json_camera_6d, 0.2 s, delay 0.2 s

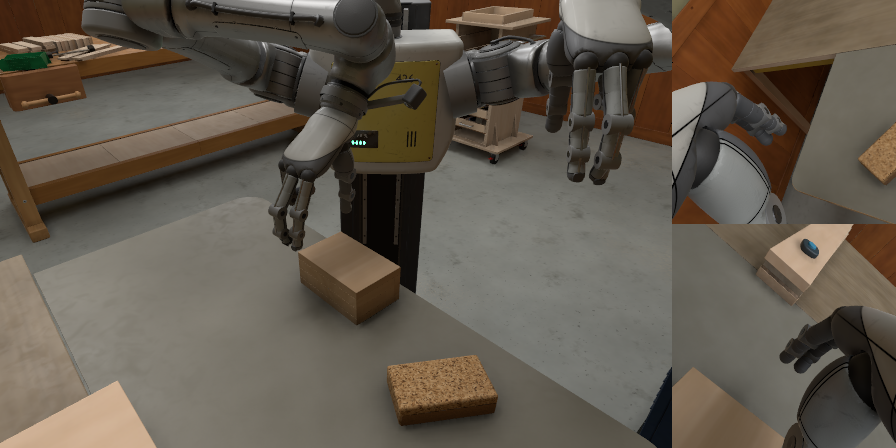R -19 -4 643, 2 85 52, -69 39 -61, 95, tips 10 -4 133, 26 107 135, 7 107 135, -11 43 71. L 229 -82 466, 3 85 52, 8 -52 85, 104, tips 9 10 133, 26 -112 135, 7 -113 135, -11 -43 71. Camera 455, -3 -86 -52
{"right": {"position": [-0.019, -0.004, 0.643], "rotation": [0.727, 0.344, -0.595, -0.687, 0.393, -0.612], "gripper": 0.095, "thumb": [0.010, -0.004, 0.133], "index": [0.026, 0.107, 0.135], "middle": [0.007, 0.107, 0.135], "ring": [-0.011, 0.043, 0.071]}, "left": {"position": [0.229, -0.082, 0.466], "rotation": [-0.996, -0.016, 0.086, 0.082, -0.520, 0.850], "gripper": 0.104, "thumb": [0.009, 0.010, 0.133], "index": [0.026, -0.112, 0.135], "middle": [0.007, -0.113, 0.135], "ring": [-0.011, -0.043, 0.071]}}

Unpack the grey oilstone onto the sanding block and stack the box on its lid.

{"right": {"position": [0.015, 0.010, 0.652], "rotation": [0.653, 0.380, -0.655, -0.757, 0.358, -0.547], "gripper": 0.095, "thumb": [0.009, -0.004, 0.133], "index": [0.026, 0.107, 0.135], "middle": [0.006, 0.107, 0.135], "ring": [-0.011, 0.044, 0.071]}, "left": {"position": [0.229, -0.082, 0.466], "rotation": [-0.996, -0.016, 0.086, 0.082, -0.519, 0.851], "gripper": 0.104, "thumb": [0.009, 0.010, 0.133], "index": [0.026, -0.112, 0.135], "middle": [0.007, -0.113, 0.135], "ring": [-0.011, -0.043, 0.071]}}
